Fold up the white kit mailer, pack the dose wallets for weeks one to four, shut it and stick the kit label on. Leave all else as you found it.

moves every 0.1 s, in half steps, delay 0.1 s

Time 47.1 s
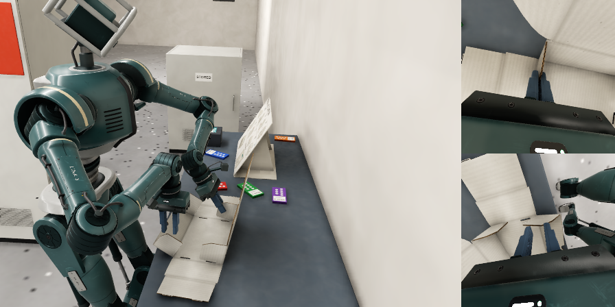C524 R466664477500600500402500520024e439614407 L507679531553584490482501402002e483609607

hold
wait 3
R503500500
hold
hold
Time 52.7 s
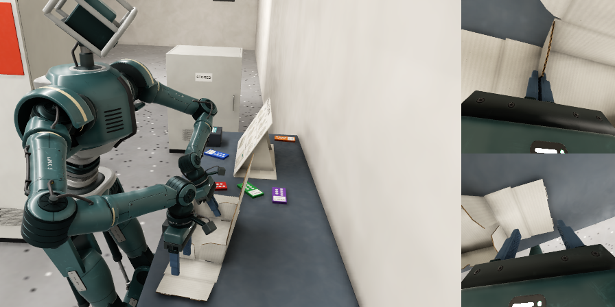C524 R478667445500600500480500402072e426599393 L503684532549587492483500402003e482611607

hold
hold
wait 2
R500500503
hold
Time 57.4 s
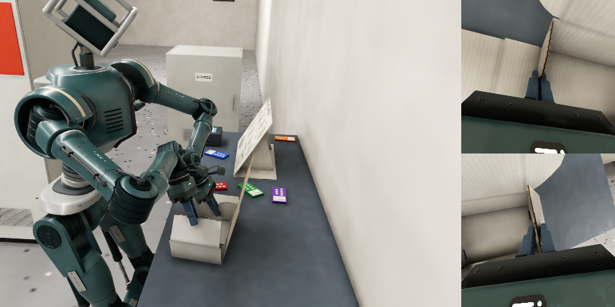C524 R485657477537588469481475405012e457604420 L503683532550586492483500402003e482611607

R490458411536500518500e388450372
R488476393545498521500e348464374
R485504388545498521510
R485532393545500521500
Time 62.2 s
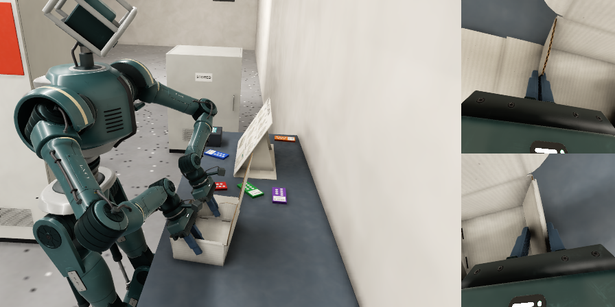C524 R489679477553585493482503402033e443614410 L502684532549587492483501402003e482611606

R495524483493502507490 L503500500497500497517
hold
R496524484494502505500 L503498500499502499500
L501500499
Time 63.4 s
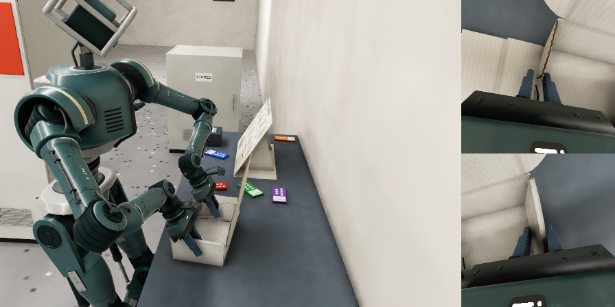C524 R489680476553585492482502402027e442614410 L503684532549587491482500402020e482611607

L501500499500500500480
hold
R496516487494502505490
hold
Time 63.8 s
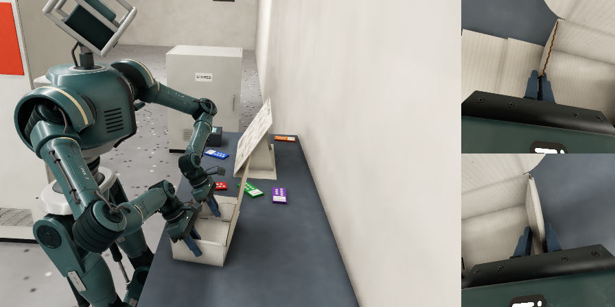C524 R489680476552585492482502402025e442614410 L503684532549587491482500402005e482611607

hold
R496514490496502504500
R496514490496502504490
hold
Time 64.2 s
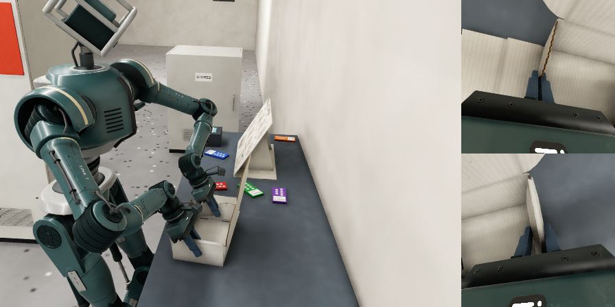C524 R489680475552585492482502402023e442614410 L503684532549587492482501402003e482611606

hold
hold
R497512491496502504490
hold
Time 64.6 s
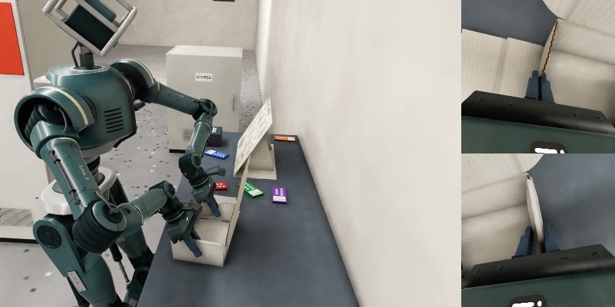C524 R489680475552585492481502402020e442614410 L503684532549587492482501402003e482611606

R497512494496502504510 L499500501499500499517
hold
R497510494 L500500500
hold
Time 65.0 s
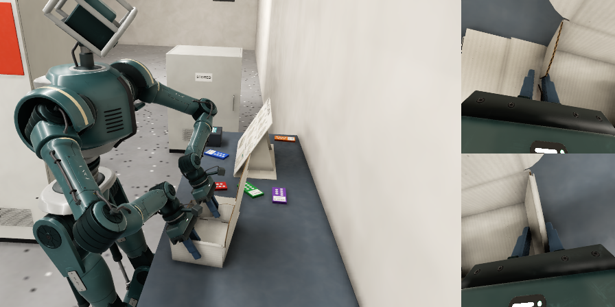C524 R488682475551586491481501402031e442615410 L503684532549587492482500402020e482611607

R500502497499500501490
R501502499500500500490
R501502499500500500490
hold
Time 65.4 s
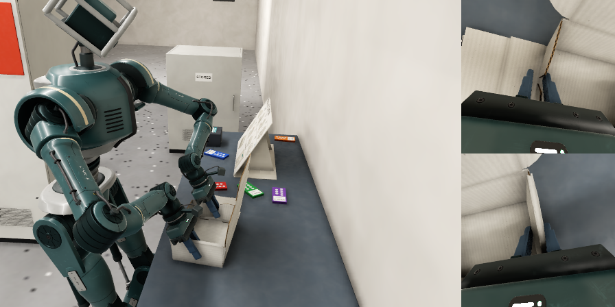C524 R488682474551586491481501402023e442615410 L503684532549587491482500402020e482611607

hold
R499504499497500500490
R500508500497500500490
R500504500499500501504
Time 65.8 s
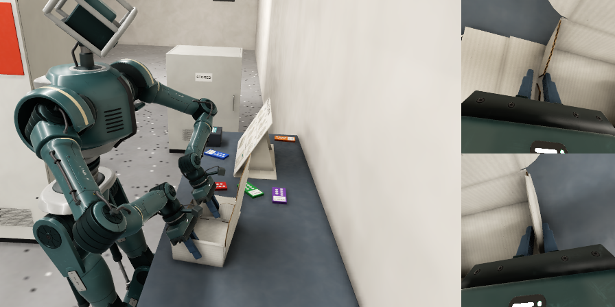C524 R488682474551586490481500402018e442615410 L503684532549587491482500402020e482611607

R500500500499500501491
R501498499500500500490
R500498500500500500490
R500500500499500499491
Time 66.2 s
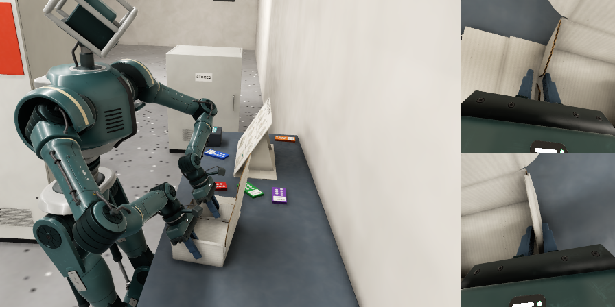C524 R488682474550586491481501402017e442615410 L503684532549587491482500402020e482611607

R500500500497500500492
R500500500499500501493
R500500500500500500494
R500502500500500500494
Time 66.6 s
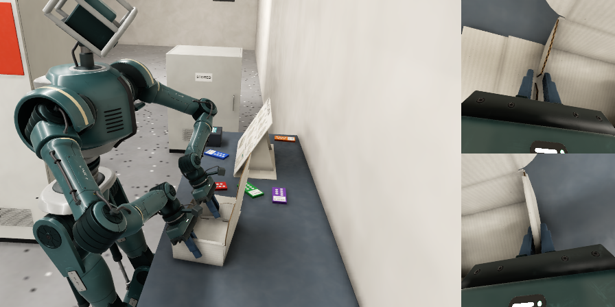C524 R488682474550586490481500402011e442615410 L503684532549587491482500402020e482611607

R500502500499500501495
R500500500499500501495 L500500500500500500480
R500500500497500500495
hold
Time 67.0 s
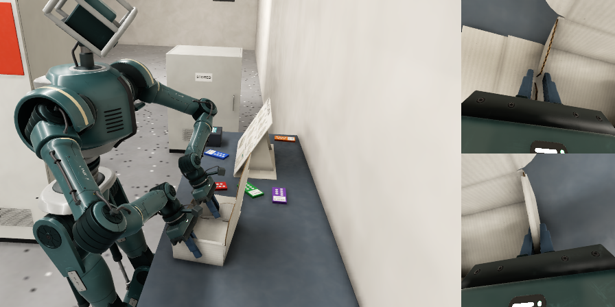C524 R488682474550586490481500402009e442615410 L503684532549587491482500402016e482611607

hold
hold
R500500497500500500500
hold
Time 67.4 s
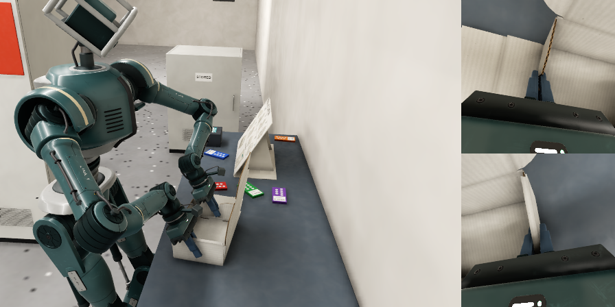C524 R488682474551586490481500402009e442615410 L503684532549587491482500402003e482611607

hold
R501516501500500500506 L500506503500500500506
R501530504 L500512503
R500538503499500501506 L499518501
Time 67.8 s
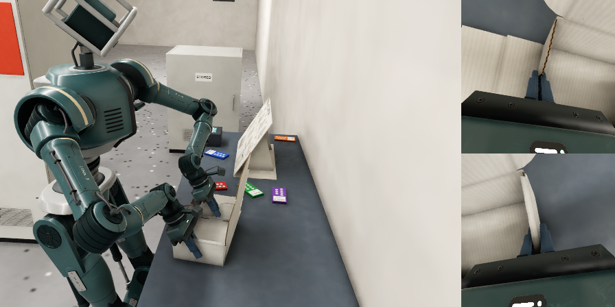C524 R489683475551585490480501402010e442615410 L503684532549587492483501402003e482612606

R499540501 L500522503
R499544501
R500546500e504512510
R501542501497500497506
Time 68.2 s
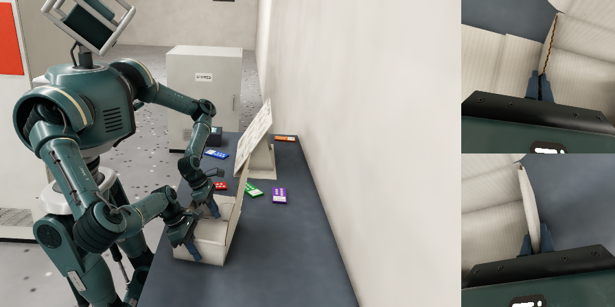C524 R488685475549587491480501402010e442616411 L503685532550586492482501402003e482612606

R503540500
hold
R503536500 L500512503499500501517
R503522500
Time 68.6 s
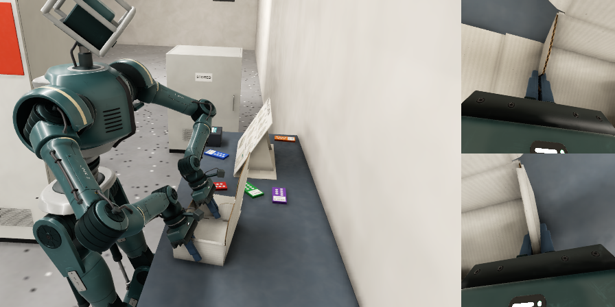C524 R488685475548587491480501402010e443615411 L503685532550586492482501402003e482613606

R504508502 L496502504
R504506502 L477458508
R503506500 L454414513500502503540
L457396530504502519540
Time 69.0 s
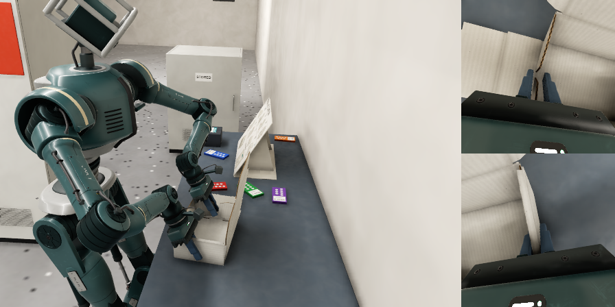C524 R488685475549587491481501402009e443615411 L499680533549587491482500402024e482612608

L476406550509500536540
L509438580510502546534
L536472603508502547500
L546510613508500547500
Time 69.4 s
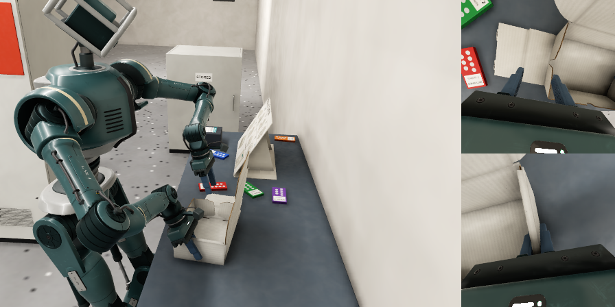C524 R488685475549587491481501402009e443615411 L496664546525597496481501402060e480598619

L538534604507500543500
L522528564503502527500
L508510523
L501502501503500500500
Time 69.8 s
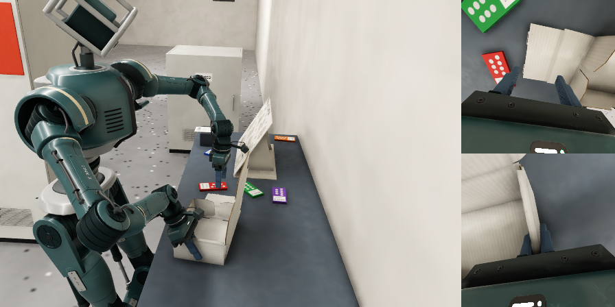C524 R488685475549587491481501402009e443615411 L503668564500600499480499402072e473592629

hold
hold
L500500500500500500500
hold
R500510497497500497490 L503532503497500500500
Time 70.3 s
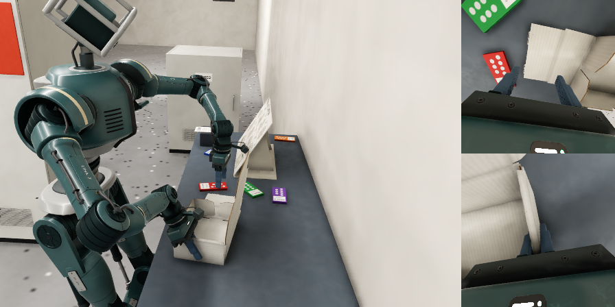C524 R488685475549587491481501402009e443615411 L503668564500600500481500402072e473592629

L508590509491500503500
L508612509491500503500
L504588502
R500510497497500494500 L498550489497500500500
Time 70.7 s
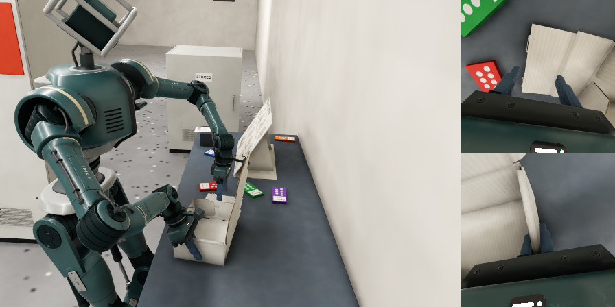C524 R488685475548587491481501402009e443615411 L504685565499600496481496402072e473598628

L495520477
L497496476501500499500
L495476477507502499500
L498460483507502499493
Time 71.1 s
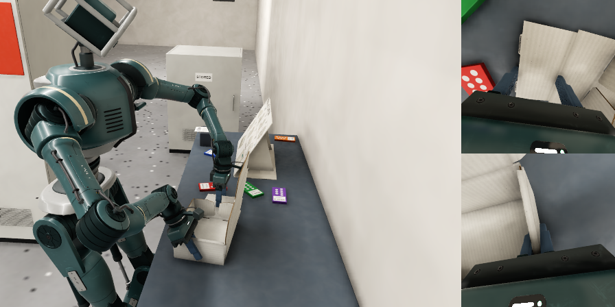C524 R488685475549587491481501402009e443615411 L504688562499600498481498402073e474601625

L496456481
L496462479497500500482
R501510501 L495470477
L492480471496502501479
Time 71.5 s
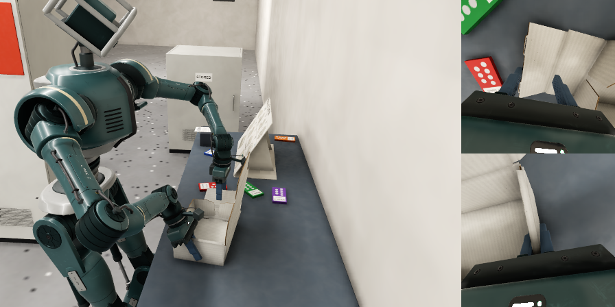C524 R488685475548587491480501402009e443615411 L504679561501600502481502402057e476599624

L491492467
L493498469499500501478
L495500474
L496500479499500501469
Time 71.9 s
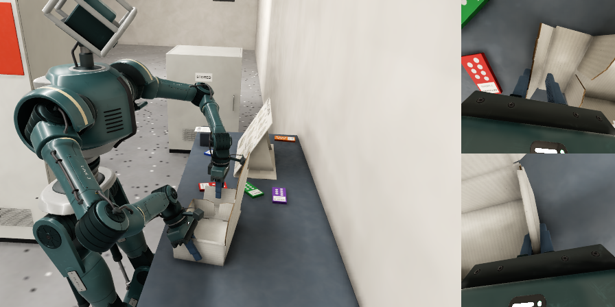C524 R488685475548587491480501402009e443615411 L502677555500600501481501402027e478599622

hold
hold
hold
hold
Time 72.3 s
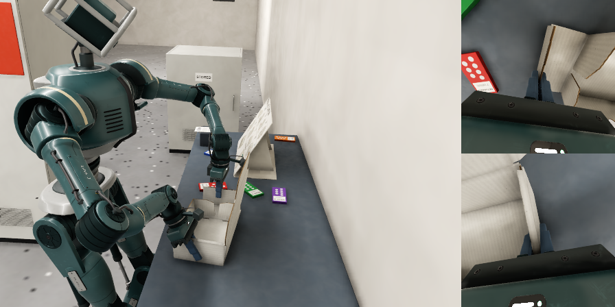C524 R488685475549587491480501402009e443615411 L502677553500600501481500402003e479599620

hold
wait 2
L500474494506500497500
L499446487511502498500
L498434469516502496500
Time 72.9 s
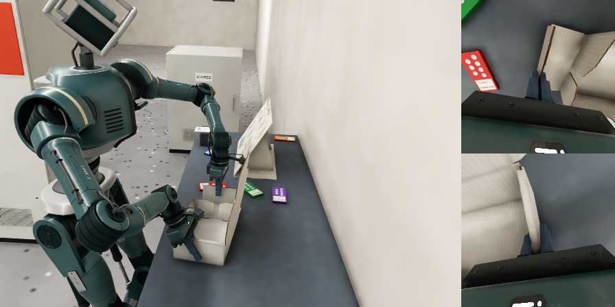C524 R488685475549587491481501402009e443615411 L501673552501600503481503402002e480599620

L493438454519502496500
L488448437519500496500
L488460429516500496500
L488476429514502498500
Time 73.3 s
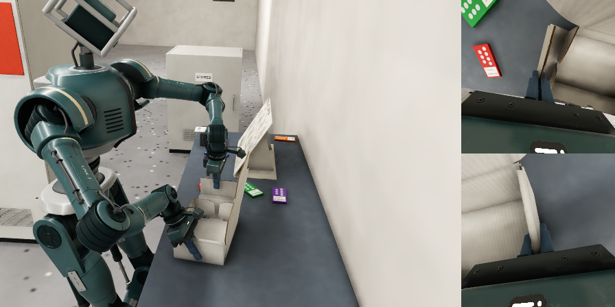C524 R488685475549587491480501402009e443615411 L499661541503599517482517403002e487595608

L489488436511502498500
L491496462
L498498489500502500518
L504494513
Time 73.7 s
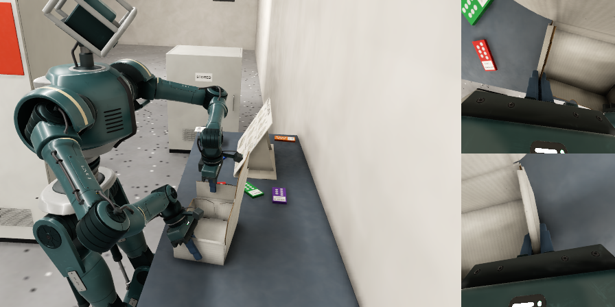C524 R488685475549587491480501402009e443615411 L497658531504597524482525405003e493594592

L509484533496500498500
L519468561483500502500
L526460586469500507500
L528478603462500509500
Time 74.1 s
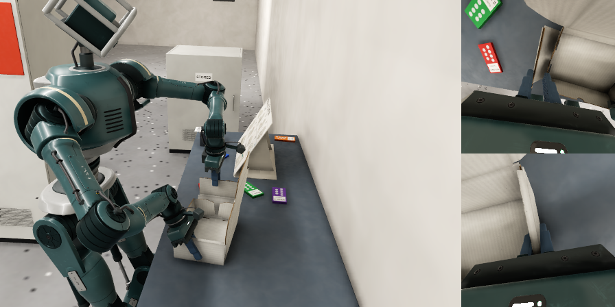C524 R488685475549587491481501402009e443615411 L500653540503599516481516403020e491592601

L526506607462500509510
L524532601463500507500
L523552588463500507500
L514580553462500509500e439510549
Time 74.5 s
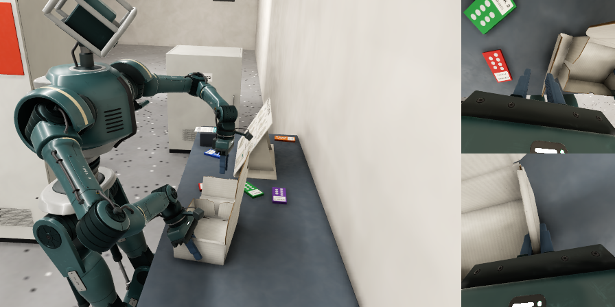C524 R488685475549587491481501402009e443615411 L505656562497599487481487403030e472590631

L504598513460500507512
L495580472453500508500
L488550443446498510511
L487522427446498510500
